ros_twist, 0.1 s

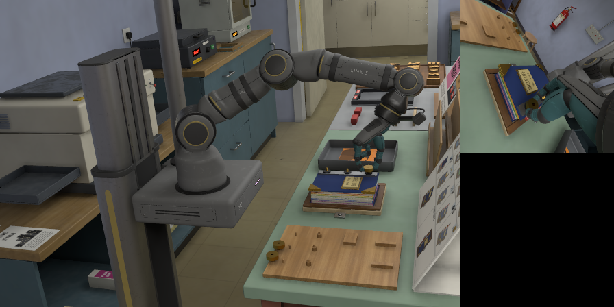R 498 -6 72, 0 0 -100, -90 -44 0, 11, tips 13 23 104, 13 56 105, 6 37 53. Base. Camera 635 -1274 588, -34 88 -34, 94 32 -10

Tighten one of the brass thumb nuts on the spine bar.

twist: {linear: {x: 0.002, y: -0.003, z: 0.005}, angular: {x: 0.00, y: 0.00, z: 0.08}}
gripper: {position: 0.000}
thumb: {thumb_x: -0.001, thumb_y: -0.012, thumb_z: 0.001}
index: {index_x: 0.000, index_y: 0.000, index_z: 0.000}
middle: {middle_x: 0.000, middle_y: 0.000, middle_z: 0.000}
cmd_vel: {linear: {x: 0.000, y: 0.000}, angular: {z: 0.00}}
